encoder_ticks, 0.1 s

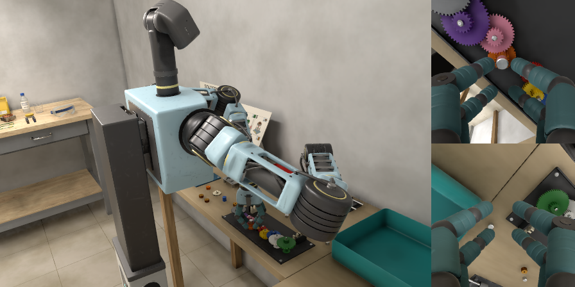R joints 39 70 -57 129 -112 87 99, 356 -258 112, 0 0 -100, -71 70 0, 20, tips 19 -19 131, 19 18 131, -19 18 131, -19 -18 131. L joints 83 3 -118 110 -108 66 77, 267 -42 40, 0 -1 -100, 82 -57 0, 17, tips 18 16 131, 19 -17 131, -19 -14 130, -19 14 130. Torso joints 799. Base. Camera -249 -930 727, 39 85 -36, 89 -45 -8
2497,2849,1397,3514,774,3042,3175,20,19,-19,131,19,18,131,-19,18,131,-19,-18,131,2992,2084,708,3296,822,2801,2925,17,18,16,131,19,-17,131,-19,-14,130,-19,14,130,799,0,0,2048

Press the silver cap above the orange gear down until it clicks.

2497,2849,1397,3514,774,3042,3175,20,19,-18,131,19,18,131,-19,18,130,-19,-18,131,2998,2088,713,3305,827,2805,2927,17,18,16,131,19,-17,131,-19,-15,131,-19,15,131,799,0,0,2048
